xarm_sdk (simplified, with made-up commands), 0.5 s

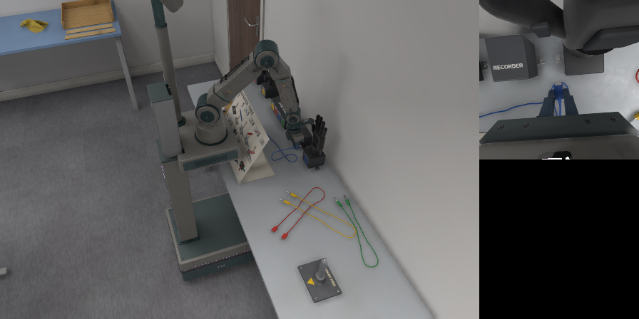R 471 -124 90, 17 0 -99, -1 -100 -1, 17. Base. Camera -239 -1377 1465, 21 66 -72, 95 -32 -2
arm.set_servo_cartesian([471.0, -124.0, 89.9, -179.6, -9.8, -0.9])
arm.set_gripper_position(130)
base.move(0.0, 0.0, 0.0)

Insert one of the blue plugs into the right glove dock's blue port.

arm.set_servo_cartesian([469.0, -140.6, 88.8, -179.4, -9.9, -1.0])
arm.set_gripper_position(2)
